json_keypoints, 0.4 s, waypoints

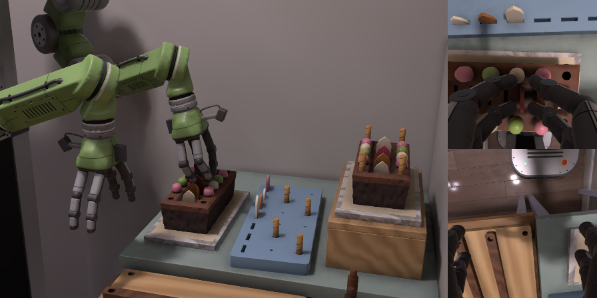R 338 -153 117, 0 0 -100, 0 100 0, 126, tips 18 -74 147, 18 74 147, -18 74 147, -18 -74 147. L 446 79 121, 26 2 -97, 8 -100 0, 12, tips 18 14 147, 18 -14 147, -18 -14 147, -18 14 146. Base. Camera 919 -1035 587, -34 89 -32, 93 36 0
{"right": {"points": [337.8, -153.4, 236.7, 337.5, -226.5, 116.7, 337.6, -80.4, 116.7], "thumb": [18.4, -73.8, 146.7], "index": [18.4, 73.6, 146.7], "middle": [-18.4, 73.6, 146.7], "ring": [-18.4, -73.6, 146.7]}, "left": {"points": [415.1, 76.0, 236.9, 447.5, 63.0, 121.0, 444.9, 94.6, 121.1], "thumb": [18.4, 14.1, 146.8], "index": [18.4, -13.7, 146.7], "middle": [-18.4, -14.3, 146.7], "ring": [-18.4, 14.3, 146.4]}, "base": [0.0, 0.0, 0.000]}

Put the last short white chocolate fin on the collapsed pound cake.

{"right": {"points": [337.5, -153.5, 236.7, 337.4, -226.6, 116.7, 337.4, -80.5, 116.7]}, "left": {"points": [428.9, 96.3, 255.2, 461.0, 76.5, 140.2, 464.6, 108.0, 140.1], "thumb": [18.4, 13.5, 146.2], "index": [18.4, -13.6, 146.0], "middle": [-18.4, -15.0, 146.9], "ring": [-18.4, 14.8, 147.0]}}
